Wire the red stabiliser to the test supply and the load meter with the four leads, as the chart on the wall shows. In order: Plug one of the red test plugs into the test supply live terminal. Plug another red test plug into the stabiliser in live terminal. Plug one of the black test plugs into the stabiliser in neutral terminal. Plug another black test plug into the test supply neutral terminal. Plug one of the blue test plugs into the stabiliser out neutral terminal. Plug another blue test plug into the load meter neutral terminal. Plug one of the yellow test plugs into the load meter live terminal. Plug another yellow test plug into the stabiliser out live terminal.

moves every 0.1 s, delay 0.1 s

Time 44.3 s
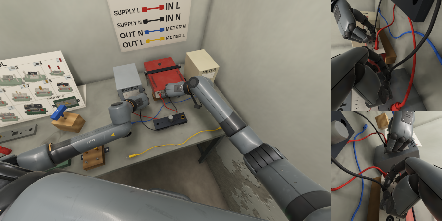C555 R501644374473583550404476488000t518534608i525555609m506546563r486543556e570603274 L462643364465565567411499455000t515466608i525444609m506455564r486457557e391597265 E512555

R501501504499500502500 L498501505499500503500
R500501505499500504500 L497501506499500504500
R500500506499501505500 L497501507498500505500
R500500507498501506500e501495505 L497501508498500506500
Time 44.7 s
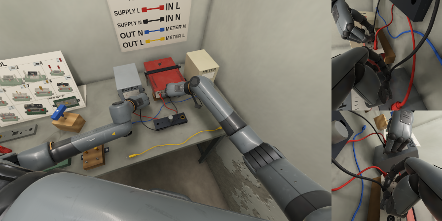C555 R501644374470582548405472488000t517534608i525556609m506546563r486543556e570603275 L462643365463565567411495455000t515466608i525444609m506455564r486457557e391596268 E512555

R500501509498500506500e502493508 L496501509498500507500
R500501510498500506500e499493508 L495502510498500507500
R500501510498500506500 L495502510498499507500
R499501511498501506500 L494502511498499506500
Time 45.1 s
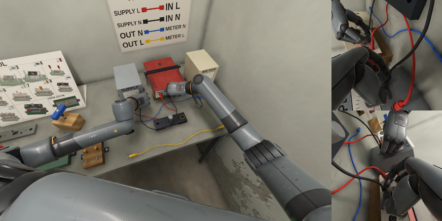C555 R501644376463581546408463489000t518534608i525556609m506546563r486543556e570601278 L462643366457563565411486456000t515466608i525444609m506455564r486457557e392595273 E512555

R498501513499501506500 L493502512498499506500
R499501512499501505500 L493502512498500506500
R500501510499501504500t503522486i498479484 L494501510499500505500
R499501510499500503500 L494501510499499504500
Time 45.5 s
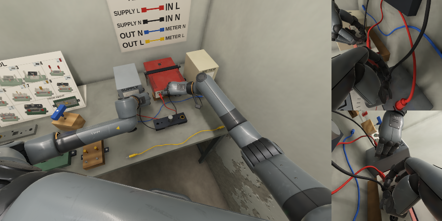C555 R500644377456579544411456490000t518534608i525556609m506546563r486543556e567601279 L461643367453561563413478456000t515465608i525444609m506455564r486457556e393594276 E512555

hold
hold
R499501510500501500500
hold
hold
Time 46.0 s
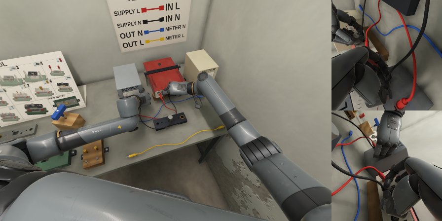C555 R500644377454578543412454491000t518534608i525556609m506546563r486543556e567600280 L461643367451561563414476456000t516466608i525444609m506455564r486457556e393595277 E512555

R500501507 L494501507
R501501504 L495501504
R502501501 L497501500
R503501498 L498501497
R503500497 L498501496
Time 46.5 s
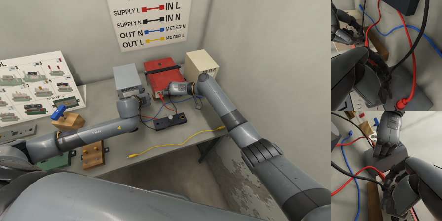C555 R501644375454578543412453491000t517534608i525556610m506546563r486543556e569602276 L462643365451560563414476456000t515465608i525444609m506455564r486457556e394595274 E512555

R503500497 L499501496500500500500
hold
hold
hold
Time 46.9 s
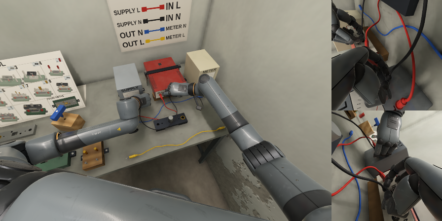C555 R501644374455578543412454491000t515535607i525556610m506546563r486543556e570602275 L462643364451560563414476456000t514465608i525444610m506455564r486457557e394595273 E512555

R502499500t503511495i499488492 L499500498t503489494i499511493
R502499501t500499500i500499500 L498500500t501500500i500501500
Ri500501500 Lt500501500i500499500
Rt500498500i500502500 Lt500502500i500498500
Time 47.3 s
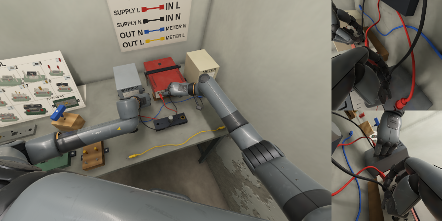C555 R501644375455578543412454491000t515535607i525557611m506546563r486543556e569602276 L462643365451560563414476456000t514465607i525444610m506455564r486457557e393595274 E512555

R500501501t500497500i500502499 L498501500t500503500i500498500
R499500500t500496500i500502499 Lt500504500i500498500
R500498498t501494500i501507498m500499504r500499504 L501499498t501505500i501493499m500501504r500502504
R503496495t501497501m500500506r500499505 L503497494t502501500i501496499m500501505r500501505
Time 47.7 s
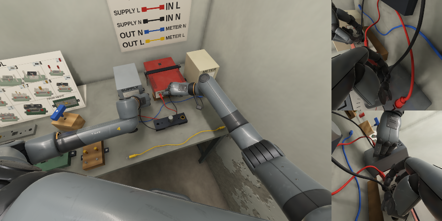C555 R501644375455578543412454491005t515531607i525560610m506546563r486543557e570602276 L461644365451560563414476456004t514468607i525440610m506455564r486457557e393594274 E512555

R506493492500501499500i500503500m500500506r500499505 L505495489500499500500t502502500i500496499m500500506r500502506
R510492490500502498500t501500500m500500506r500499505 L507493487501497499500t502502500m500500506r500501505
R512491491499504497500t501500500i500499500m500499505r500499505 L506493487501494496500i500499500m500500505r500501504
R513492494498506495500m500499504r500499504 L503493488501491494500m500500504r500500503
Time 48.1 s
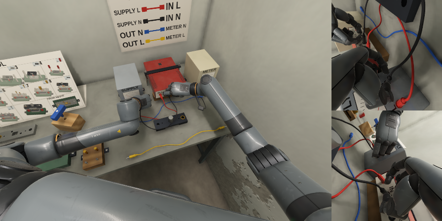C555 R505641372458579544411456493009t517529607i526564610m506545571r487541564e575604271 L464641360450561562415477453009t517471607i526435609m506456572r487459564e394596272 E512555

R513494498498508492500 L499495490502488493500r500500502
R514496501498509490500 L497497492503486492500
R514497502498510489500m500500501 L495498493503485491500
R514497503498511489500 L496498493502485491500t500501500i500499500
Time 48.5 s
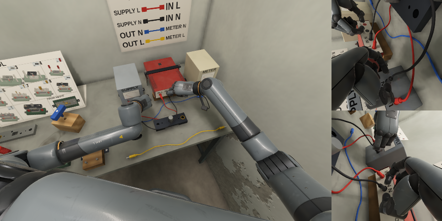C555 R511639371473585546406467506008t517529608i526564609m506544574r487540566e581604268 L463640356446565554423488437010t517472607i526435609m506456574r487459566e396601266 E512555

R514497503498511489500 L496497493502485491500
R514497503498511489500 L495498493503485491500e506509489
R513498503498511489500 L495497494503485491500
R514498503497512489500 L495498493503485490500t500501500
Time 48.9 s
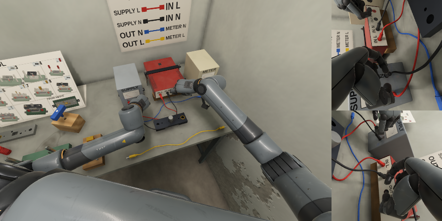C555 R517638372492589546404481520008t517529608i526564609m506544575r487540566e582604268 L461639353445570545436499423011t517473607i526434609m506456574r487459566e398605262 E512555

R513498504497511489500 L495497493503485491500
R513498504498511489500 L495498493502485491500
R514499503499511490500 L495498493502485492500
R515500503501511491500 L495500493502485494500
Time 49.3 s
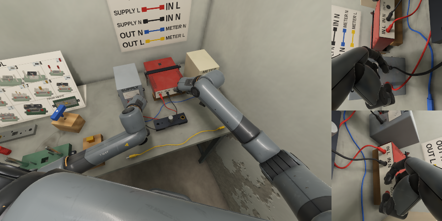C555 R524637374515590542407498537008t517529608i526564609m506544575r487540566e581603269 L459638349447576536455511411012t517473607i526434609m506456574r487459566e402609257 E512555

R516502503503511493500 L495501493502484496500
R517504503505512494500 L496503493501483498500
R517506503508512496500 L496504493500482500500
R518507503510511497500 L495505493499482501500
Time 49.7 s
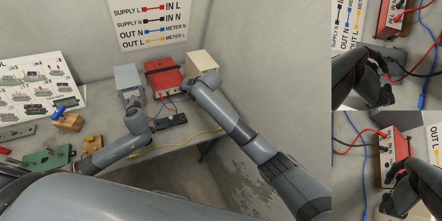C555 R532638375533585542416506554008t517529608i526564609m506544575r487540566e580606266 L456639345444580523482515403012t517473607i526434609m506456574r487459566e411615254 E512555

R518507502511511497500 L495505493499483502500e519509506
R518507502511511497500 L495505493499483502500e519508507
R518507502511511497500 L496506493499482502500e521508506
R518508503511511497500 L495506493499482502500e522507504
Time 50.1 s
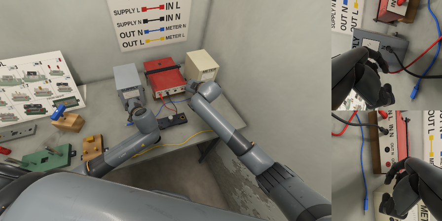C555 R540641377543576548426499568008t517529608i526564609m506544575r487540566e578611259 L454641341439579507507514401012t517473607i526434609m506456574r487459566e420619256 E512555

R518508503511512497500 L494505493499482502500e525508500
R518507503511511498500 L495505494499483501500e529509496
R516506502510510498500e491507491 L496505494499484501500e530508494
R514506502509508498500 L496504494500486501500e527506494
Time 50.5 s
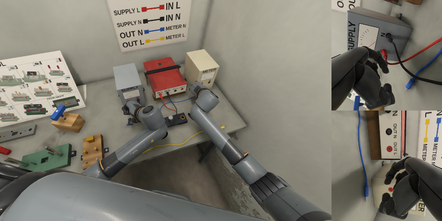C555 R549643378554567551439489578008t517529608i526564609m506544575r487540566e573615254 L452644338438578490532513406012t517473607i526434609m506456574r487459566e432622255 E512555

R509505502506506498500 L497503496500490501500e518503496
R505503501504504498500 L498502498500494501500
hold
L499500500
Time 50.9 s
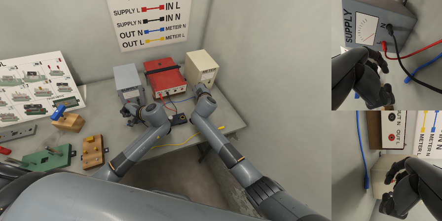C555 R552645379559562552445484582008t517529608i526564609m506544575r487540566e571616253 L451645336439577481544514412012t517473607i526434609m506456574r487459566e436623254 E512555

R501500500
R501500500
hold
hold
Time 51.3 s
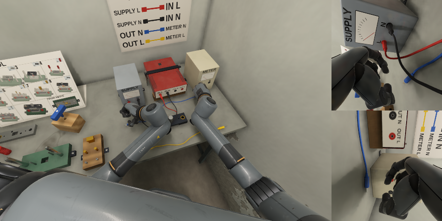C555 R552645379560561552445484582008t517529608i526564609m506544575r487540566e571616253 L451645336439577481544514411012t517473607i526434609m506456574r487459566e436623254 E512555

R499502502t500499500 L500503500
R499506505i500501500 L500507501
R498511509500501501500e498496510 L500513501499500500500
R497515512e500493515 L500517502499501500500
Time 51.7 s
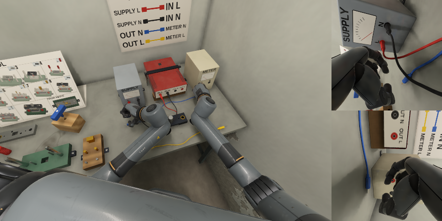C555 R552647381560561552445484582009t517528608i526564609m506544575r487540566e570616254 L451647336438577481544514411012t517473607i526434609m506456574r487459566e436623254 E512555

R497518513e498493515 L501519502
R497520511e497494514 L501521501
R498518508e499494512 L501521500
R500515505500501500500t500503500i500497500e501496508 L501519500t500498500i499504499
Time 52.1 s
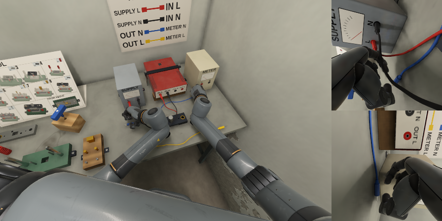C555 R551655386560561551446484583010t517528608i526565609m506544575r487540566e569613262 L451654338438577483544516412014t517473607i526431609m506456574r487459566e437623254 E512555

R501511504t500505500i499495500e500498504 L500517499t500495500i500501499
R500508503i499495500 L499513501496501500500
Ri499495500 Lt500498500
R500501499i500499500
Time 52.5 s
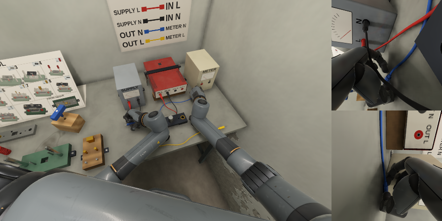C555 R551658386560561551447484583003t517532608i525560609m506544575r487540566e569612262 L451659337438577482543513411009t517469607i526433608m506456574r487459566e437623252 E512555

Rt500502500 Lt500499500
Rt500503500
R500501501t500504500 Lt500498500
R499500500t501503498i500496498 L499499500
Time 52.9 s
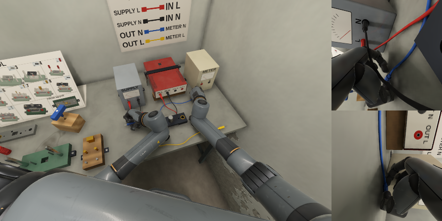C555 R551658386560562551447484583001t517534608i525560609m506544575r487540566e569612263 L451658337438577482543513411008t517468607i526432608m506456574r487459566e437623253 E512555

R500494498t502510494i499488494m500500497r500500498 L499494499
R501488496t503517490i498482489r500500497 L500488498
R502484495t502513493i499488493m500500497r500500497 L501485497
R502485495t502509495i499492496m500500497r500500497 L501485497t501502500i500502500
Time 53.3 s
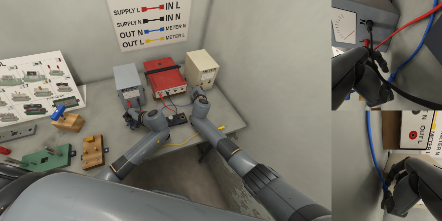C555 R551654385560562551447484583000t516536608i525557608m506544572r487540564e571613261 L451654336438576482543513410007t517467607i526432608m506456574r487459566e436623252 E512555

R501491496m500500497r500500497 L500491498t501495497i499509497m500500498r500500498
Rm500500497r500500497 L499497500t500498500i500504500m500500501r500501500
Rm500500497r500500497 Li500503501r500500501
Li500502502
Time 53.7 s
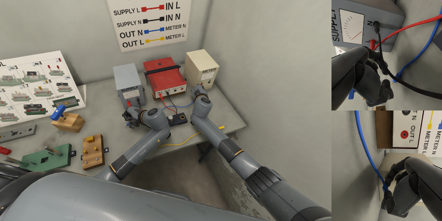C555 R552652384560562551447484583000t516536607i525557609m506544568r487540560e572613260 L451652336438576482543513410002t517465607i525438608m506456575r487460566e436623252 E512555

Rt503508495m500500497r500501498 Lt500500501i500504501
Lt500498500i500505500
Rt503510495i499491495m500500497r500501498 Lt500497500i500505500
Lt500496500i500505500
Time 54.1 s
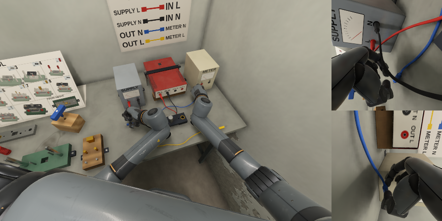C555 R552652384560562551447484583000t516535607i525557608m506544565r487541558e572613260 L451652336438576481543513411000t517464608i525443609m506456575r487459567e436623253 E512555

Lt500496500i500505500
Rm500501499r500502499 Lt500496500i500505500
R501500500 Lt500503500i501495500
Lt500510501i501489500
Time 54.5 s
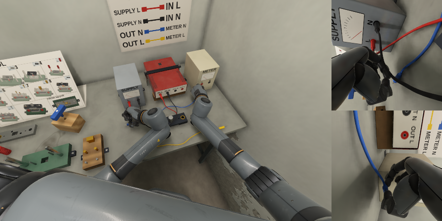C555 R552652384560562551447484583000t516535607i525557608m506545563r486543556e572613260 L451652336438576481543513411000t517461608i524447609m506456575r487459567e437623253 E512555

Lt500513501i501486500
Li501490500
Lt500504499i501493500
hold
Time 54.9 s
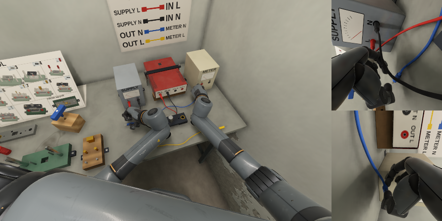C555 R552652384560562551447484583000t516535607i525557608m506545563r486543556e572613260 L451652336438576481543513411012t517473609i526434609m506456575r487459567e436623252 E512555

Li500497500
hold
L499500501
L497504503
R499500500 L494508504
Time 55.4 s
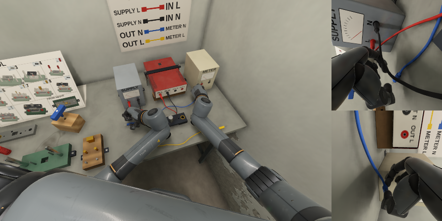C555 R552652384560562551447484583000t516535607i525557608m506545563r486543556e572613260 L451653336438576482543513410013t517473608i526433609m506456575r487459567e436623253 E512555

L494512504i500499500
L496513502
L499510497
L502507493i500501500
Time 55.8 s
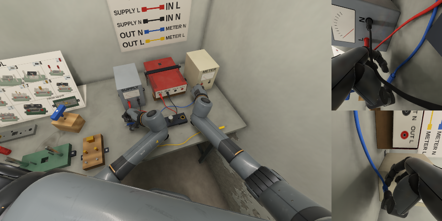C555 R552652384560562551447484583000t516535607i525557608m506545563r486543556e572613260 L450658336438576482543513411013t517473608i526432609m506456575r487459567e436623252 E512555

L504503490
L504501487
L505500486i500501500
L505500487
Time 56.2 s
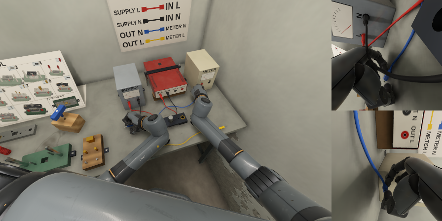C555 R552652384560562551447484583000t516535607i525557608m506545563r486543556e572613260 L451658331438577482543513411012t517473608i526433609m506456575r487459567e436624248 E512555

L504500488i500501500
L503500491
L501500495
Rt504511495 L500500498
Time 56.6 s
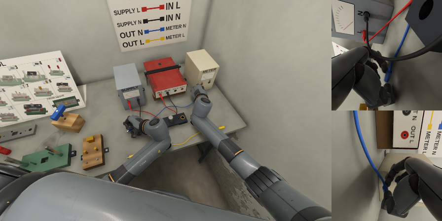C555 R552652384560562551447484583000t516535607i525557608m506545563r486543556e572613260 L453658327438577482543513411012t517473608i526434609m506456575r487459567e436624245 E512555

hold
hold
hold
L500500501
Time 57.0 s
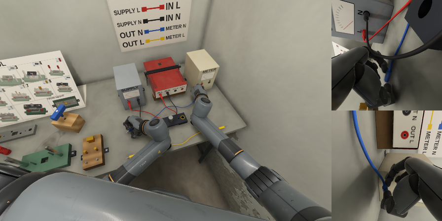C555 R552652384560562551447484583000t517535608i525557609m506545563r486543556e572613260 L453658327438576481543513411012t517473608i526434609m506456575r487459567e436624245 E512555

L501501502
L502501503
L502501503t500498500i500502500
L502500503t500496500i500505500
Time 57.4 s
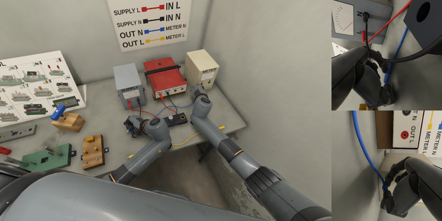C555 R552652384560562551447484583000t517535608i525557609m506545563r486543556e572613260 L453659328438576481543513411011t517473608i526434609m506456575r487459567e437624246 E512555

L501500502t500496500
Lt500497500i500505500
Lt500498500i500505500
Li500505500
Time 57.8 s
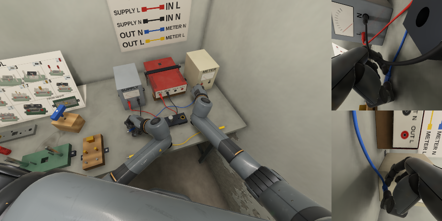C555 R552652384560562551447484583000t517535608i525557609m506545563r486543556e572613260 L454659329438576481543513411005t517469608i525439609m506456575r487459567e437624247 E512555

Lt500498500i500505500
L500501500t500498498i500503498m500500499
Lt501489494i499509494m500500497r500500497
Lt503482490i499516489
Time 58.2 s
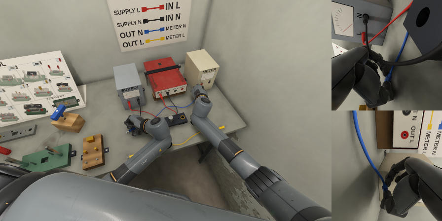C555 R552652384560562551447484583000t517535608i525557609m506545563r486543556e572613260 L454659329438577481543513411000t517467607i525444607m506456574r487459566e437624247 E512555

L501499500t503485492i499513492m500500497r500500497
L501493499t503488495i499511495m500500497r500500497
L501487498t503491496i499508496m500500497r500500497
L501485497m500500497r500500497
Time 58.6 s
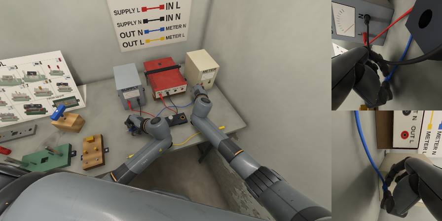C555 R552652384560562551447484583000t517535608i525557609m506545563r486543556e572613260 L454657328438577481543513411000t516466607i525444608m506456571r487459562e437624247 E512555

L501486497m500500497r500500497
L500491498t503489495i499510495m500500497
Lm500500497r500499497e497499503
hold
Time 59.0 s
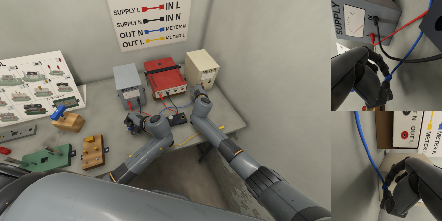C555 R552652384560562551447484583000t517535608i525557609m506545563r486543556e572613260 L454652327438577481543513411000t516467607i525445609m506456566r487459559e437624247 E512555

Lm500500497
R500499500500499500500 L500499500t504489495m500499498r500499499
R501493500498499500500 L500493499499501500500
R503485499496498499500 L500486498499503500500
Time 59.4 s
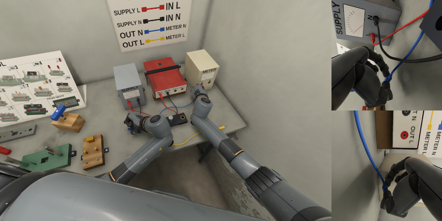C555 R552652384560562551446484583000t517535608i525557609m506545563r486543556e572613259 L454652327438576481543513411000t516467608i525445609m506455564r487458557e436624247 E512555

R504474497493496498500 L501475497499506500500
R506466496489495498500 L501466497499508500500
R506460495487494498500t503512493i499490495 L501461496499509501500e499500495
R506459495487494497500t503514492i499488494 L500459496499509501500e503501494
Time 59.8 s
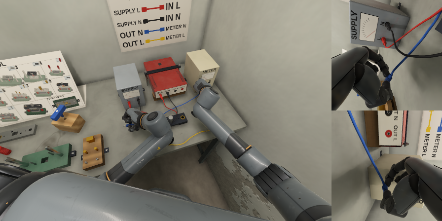C555 R554640382559566547441496580000t517535608i525557609m506545563r486543556e578610261 L454640327437576486534511407000t516467608i525445609m506455564r486458557e434623247 E512555

R507462492486494497500t503516490i499486492 L501461494499509501500t503488494i499511493
R509465488486494497500t504518489i499484490 L503466491499509501500t504485493i499513492
R512474479486493497500t505520487i499482488 L506476484499508500500t503486493i499512492
R516484469485494497500t505522486i499481486 L510486478499507500500t503489495i499510494
